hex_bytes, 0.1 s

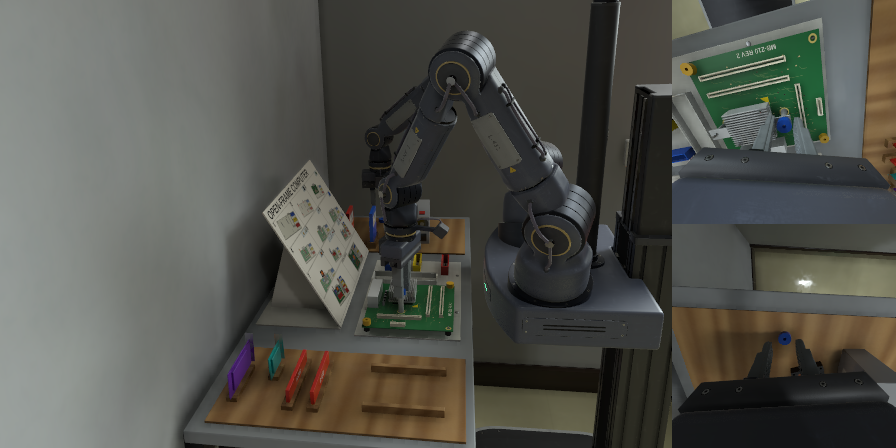R 106 633 1823, 0 100 0, 100 0 -5, 33. L 110 610 1223, 0 100 1, -47 1 -88, 27. Base. Camera 679, -2 35 94, 100 5 0

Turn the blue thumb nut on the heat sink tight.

800800800800800800B417F97FE8068017F5560C21800800800
